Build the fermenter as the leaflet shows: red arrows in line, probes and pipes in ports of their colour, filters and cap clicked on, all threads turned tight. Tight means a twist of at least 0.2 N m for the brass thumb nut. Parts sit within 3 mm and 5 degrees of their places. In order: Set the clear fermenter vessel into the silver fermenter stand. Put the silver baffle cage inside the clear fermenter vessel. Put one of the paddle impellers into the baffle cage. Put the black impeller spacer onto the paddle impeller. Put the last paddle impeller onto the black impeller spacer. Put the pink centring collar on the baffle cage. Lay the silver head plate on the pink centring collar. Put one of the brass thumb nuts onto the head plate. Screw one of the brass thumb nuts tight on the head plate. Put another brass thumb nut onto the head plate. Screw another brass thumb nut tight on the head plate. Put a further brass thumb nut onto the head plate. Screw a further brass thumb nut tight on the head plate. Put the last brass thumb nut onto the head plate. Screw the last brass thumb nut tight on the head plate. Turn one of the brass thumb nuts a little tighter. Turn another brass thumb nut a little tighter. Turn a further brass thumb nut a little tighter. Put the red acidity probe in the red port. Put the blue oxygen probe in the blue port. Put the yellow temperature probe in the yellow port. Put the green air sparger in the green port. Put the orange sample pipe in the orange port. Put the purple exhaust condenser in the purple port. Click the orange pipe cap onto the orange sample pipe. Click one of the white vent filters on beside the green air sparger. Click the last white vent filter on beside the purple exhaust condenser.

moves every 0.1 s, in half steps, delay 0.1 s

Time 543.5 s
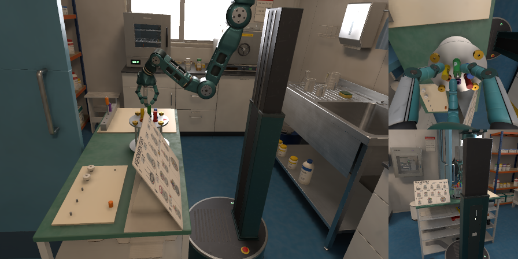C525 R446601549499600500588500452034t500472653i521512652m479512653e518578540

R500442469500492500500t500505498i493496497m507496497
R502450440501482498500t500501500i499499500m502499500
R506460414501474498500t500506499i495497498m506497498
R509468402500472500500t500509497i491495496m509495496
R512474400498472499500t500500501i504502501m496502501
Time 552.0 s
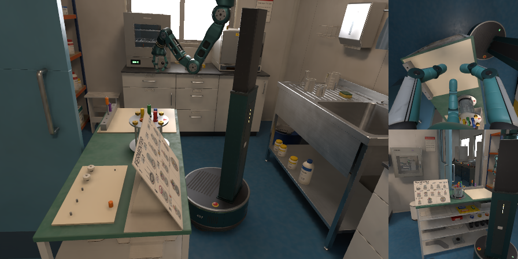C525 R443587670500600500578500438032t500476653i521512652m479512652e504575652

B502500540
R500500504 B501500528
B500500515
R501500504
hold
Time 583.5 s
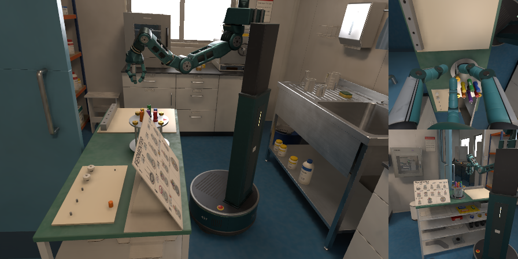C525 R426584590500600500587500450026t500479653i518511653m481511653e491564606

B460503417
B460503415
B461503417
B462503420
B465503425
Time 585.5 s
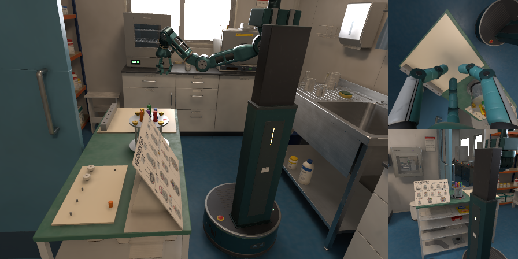C525 R458584641500600499541499409026t500479653i518511653m481511653e519563613

B452501483
B447501481
B442501478
R501498498 B438501476
B434502474
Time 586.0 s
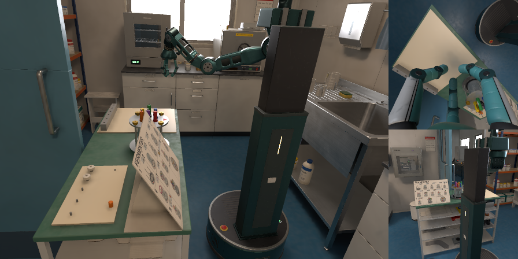C525 R467584627500600499535499406026t500479653i518511653m481511653e526563598

R501500498 B431502472
B428502471
B425502471
B423502469
B422502469
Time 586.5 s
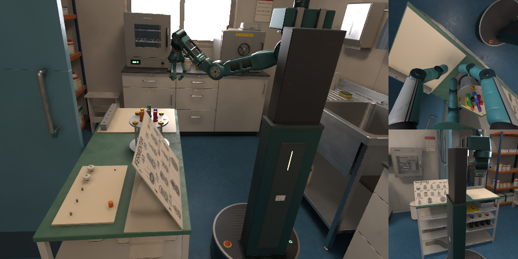C525 R481584604500600499524499403026t500479653i518511653m481511653e537564564

B422502468
B422502468
R499500502 B422502467
B423502468
B425502468
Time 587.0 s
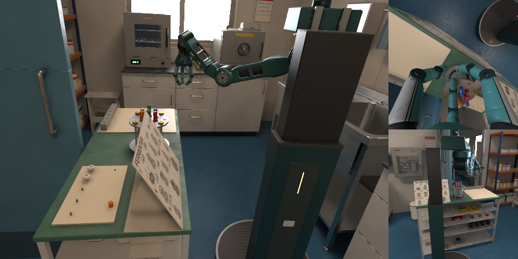C525 R491584578500600500512500401026t500479653i518511653m481511653e543563533

B427502469
B429502470
B432502471
B436502473
B440502475
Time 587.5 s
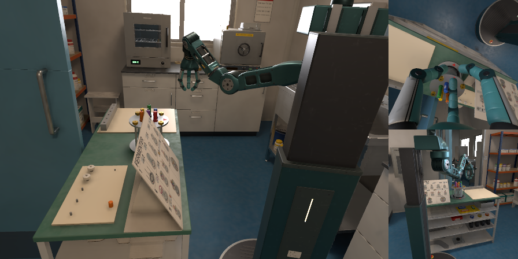C525 R499584555500600500501500400026t500479653i518511653m481511653e545563505

B444501478
B449501480
B454501481
B460501482
R499500502 B466501486
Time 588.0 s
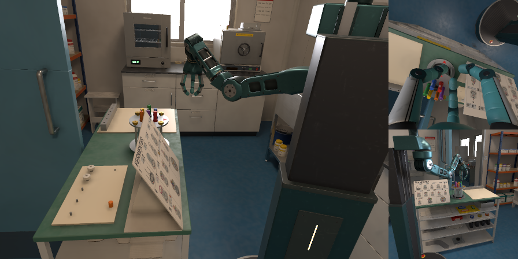C525 R503584536500600500493500400026t500479653i518511653m481511653e545563484

B472500490
B478500493
B484500494
B491500495
hold
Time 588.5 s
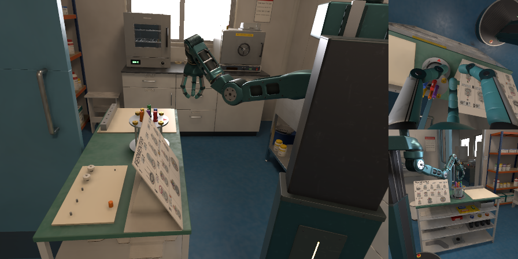C525 R503584528500600500491500400026t500479653i518511653m481511653e544563476

hold
hold
hold
R500500498
hold
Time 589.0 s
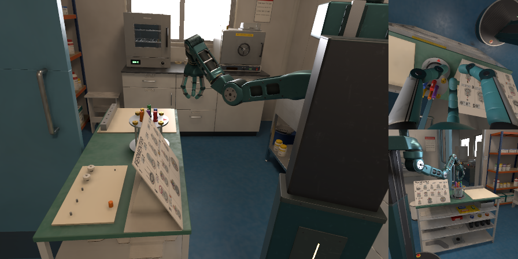C525 R503584528500600500490500400026t500479653i518511653m481511653e544563476

hold
hold
hold
hold
hold
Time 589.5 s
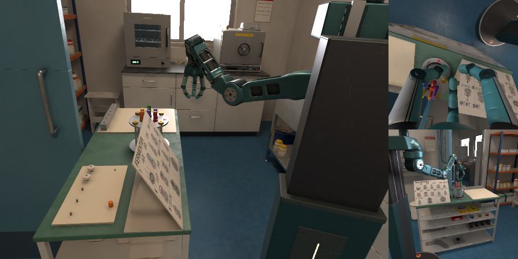C525 R504584528500600500490500400026t500479653i518511653m481511653e544563476

B497500497
B492500492
B485500484
B478500476
R501498496 B471501469
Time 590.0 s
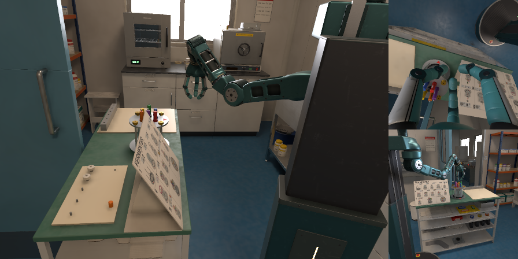C525 R508584528500600499486499401026t500479653i518511653m481511653e545563473

B464501462
B458502456
R500498498 B452502449
B447503442
B442503437
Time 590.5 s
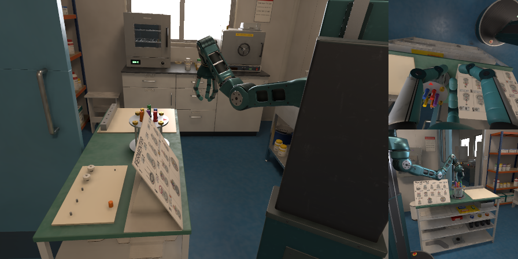C525 R520584521500600500472499404026t500479653i518511653m481511653e549563464

R500500498 B437504432
B433504427
B430505423
B428505420
R500500500 B425506418
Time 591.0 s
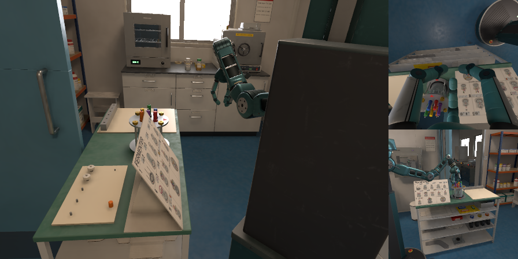C525 R541584505500600500446500416026t500479653i518511653m481511653e553564440

B424506417
B422506416
B422506416
B423506416
R499500503 B424506417
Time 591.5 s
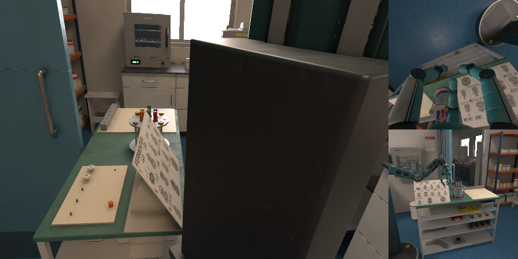C525 R557584481500600500423500436026t500479653i518511653m481511653e549564416

B426506420
B428506422
B432506426
B435505431
B440505436
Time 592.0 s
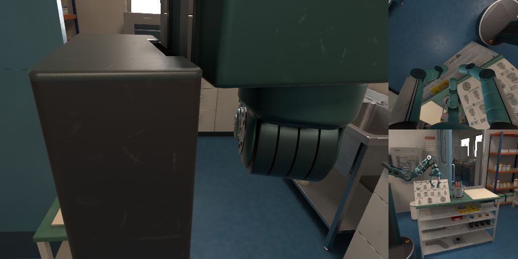C525 R566584457500600500409500460026t500479653i518511653m481511653e540564397

R500502503 B444504441
B450504446
B455503454
R502500501 B461502461
B467502469
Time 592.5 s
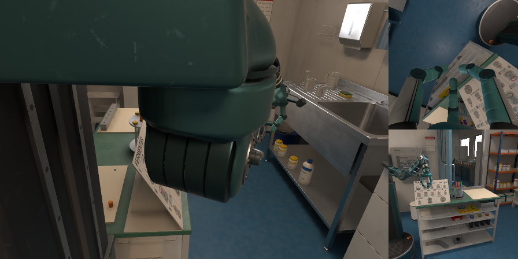C525 R567584439500600500402500478026t500479653i518511653m481511653e530564385

R499500502 B474502476
R502502501 B481501484
R501502503 B489501492
B495501497
B494501500
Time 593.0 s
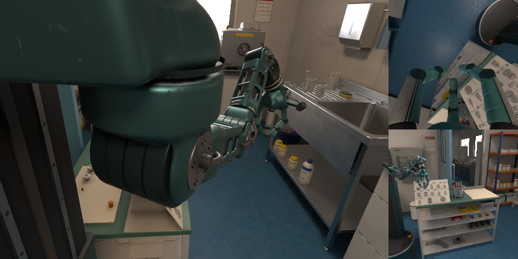C525 R565584434500600500401500484026t500479653i518511653m481511653e525563382

B487501503
B476501508
B466500516
B456500524
B448499528
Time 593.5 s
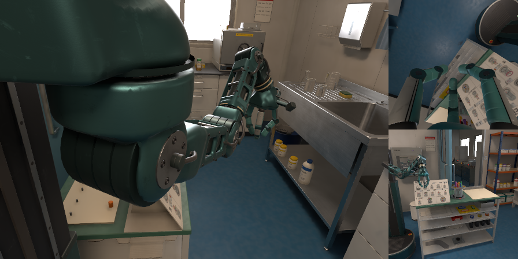C525 R551584436499600500402499483026t500479653i518511653m481511653e511563383

B441498530
R497500501 B436497532
B431497531
B428497531
B426496531
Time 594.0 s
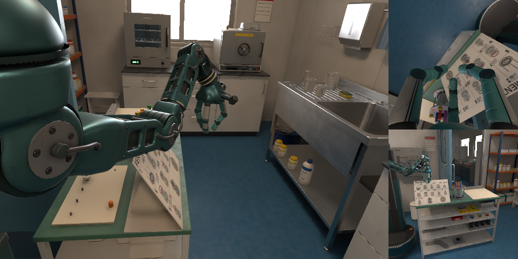C525 R506584442499600500403499474026t500479653i518511653m481511653e471563386

B426496530
B428496526
B432497523
B437497521
B442497518
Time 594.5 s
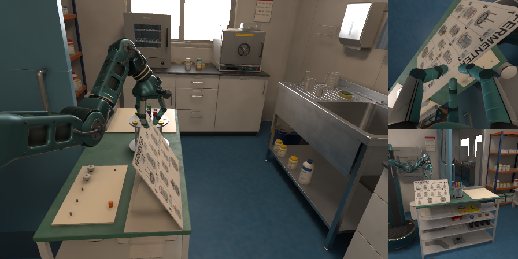C525 R461584445500600500406500466026t500479653i518511653m481511653e436563385

R504500498 B450498515
B458498511
B468498508
B478498505
B489499500
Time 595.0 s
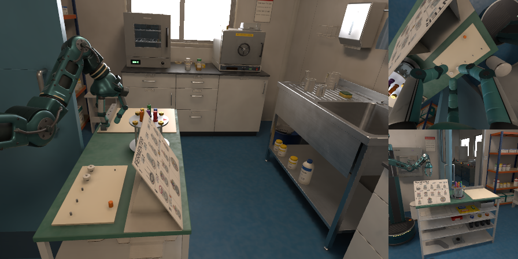C525 R431584443500600500408500460026t500479653i518511653m481511653e407563383

hold
hold
hold
R500500500
hold
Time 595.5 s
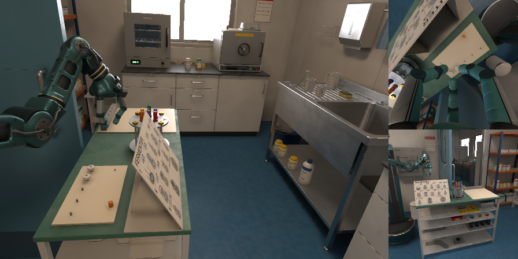C525 R432584443499600500408499461026t500479653i518511653m481511653e405563382

hold
hold
hold
R503504494500508500500t500497500i502501500m498501500 B500500500
R501512487500516500500i503502500
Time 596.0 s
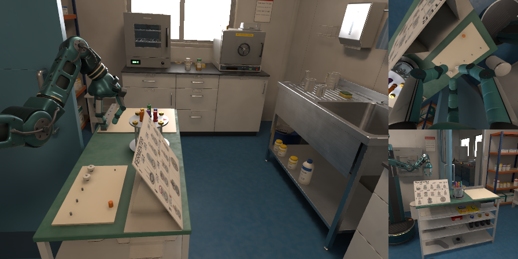C525 R431584443500600500408500461026t500479653i519511653m481511653e404563382

R502540480500526500500
R503566476500534500500i501501500
R505582470500538500500
R505582470500540500500
R504584471499540499500
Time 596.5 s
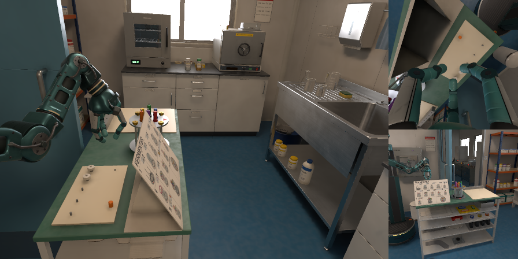C525 R432598437500600501401500487031t500476653i521512653m480512653e404571379

R503582470499540499500
R503580470501538499500
R503578470504538498500
R501578472510538498500
R503574473514536496500
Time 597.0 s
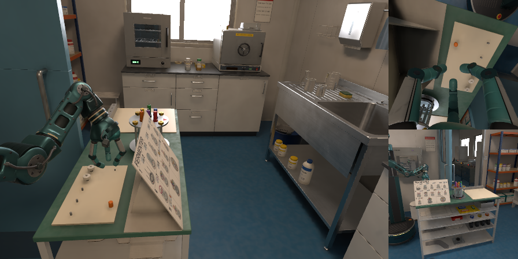C525 R433621429501600504403500525031t500476653i521512653m479512653e403585370

R503574473515536498500
R503574473514534499500
R500576476503530503500
R501572484489526506500
R501554493482516508500
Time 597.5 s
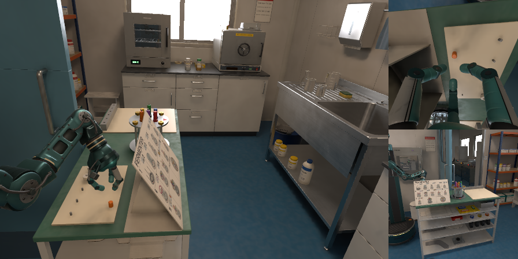C525 R433638423503599510413498549031t500476653i521512653m479512653e402593363

R501534499483508507500
R501514499
R499504499496500502500
hold
R500498500
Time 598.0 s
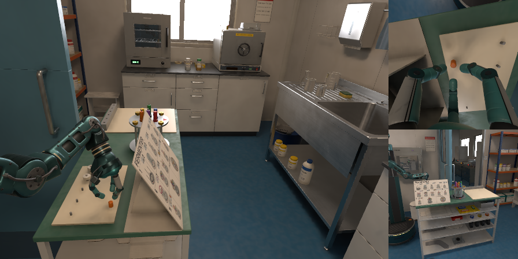C525 R433644423500600500416500554031t500476653i521512653m479512653e404587368

R501500501
R501514501
R500530500
R499536499
R499532499
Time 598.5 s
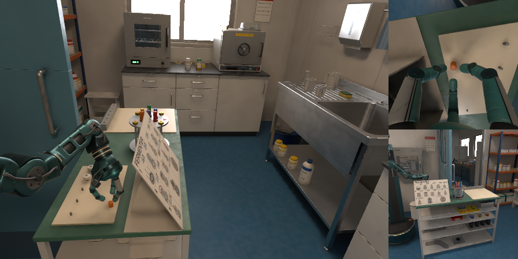C525 R433649423500600500416500554031t500476653i521512653m479512653e404587368

R500530500
R500528500
R500520500
hold
hold
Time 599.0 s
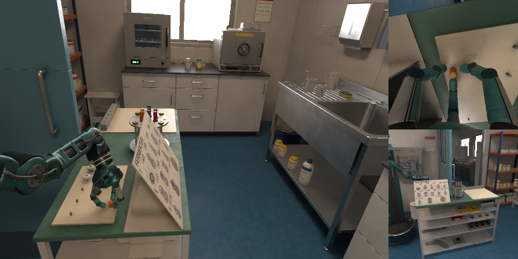C525 R433655423500600500416500554031t500476653i521512653m479512653e404586369

hold
Rt500505500i495497500m505497500
hold
Rt500506500i495497500m506497500
Rt500505500i495497500m506497500
Rt500505500i495497500m506497500
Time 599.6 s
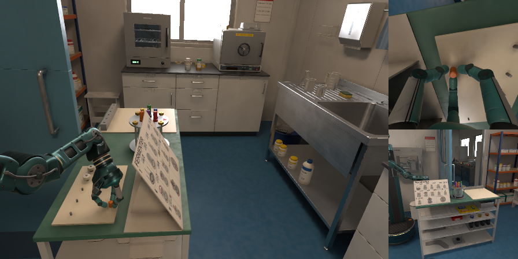C525 R433655423500600500416500554018t500483653i516509653m485508653e404586369

Rt500505500i495497500m506497499
Rt500506500i495497500m506496499
Rt500506497i492495496m509495495
Rt500515491i480488486m521488486
Rt500524484i470483475m531482475
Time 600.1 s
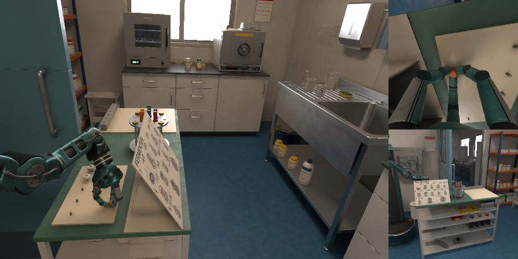C525 R433655423500600500416500554011t500486653i513507654m489507654e404586369

R500494500504500498500t500526483i469482473m532482473
R500484500511500497500t500525484i469482475
R500468497517500493500m531482474
R498452496518500492500
R500430500519496490500
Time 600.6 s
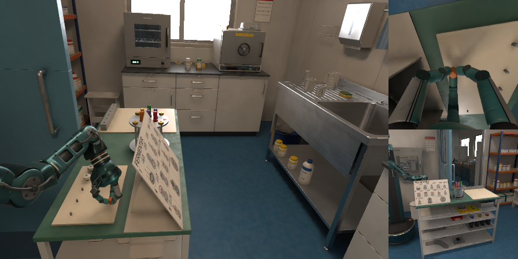C525 R433649423504599510416498554009t500487652i512507652m490506652e402594362

R500406506522488490500
R503390511522482487500
R506384514520476486500
R508384515518474486500
R507382517516476485500
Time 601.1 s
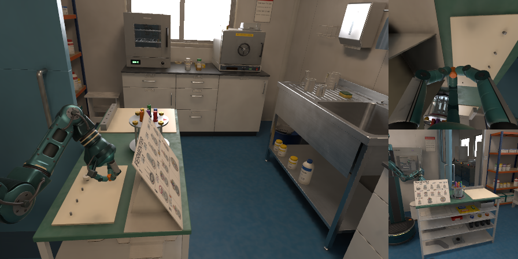C525 R434622426511595529408498539009t500487652i512507652m490506652e400597358

R507384519513476485500
R507386519508474485500
R510406522501470487500
R510434525491466489500
R511460526485464489500
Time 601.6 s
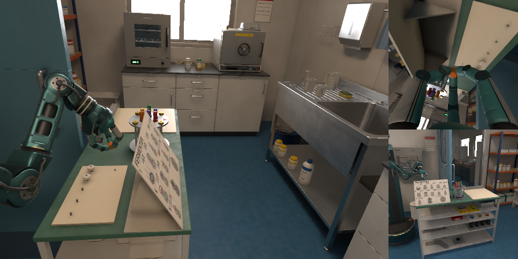C525 R436597431513592536401508515009t500487652i512507652m490506652e402590366

R512470529485464489500
R512474529487462491500
R512474529488462492500
R510474528488462492500
R510474528488462492500
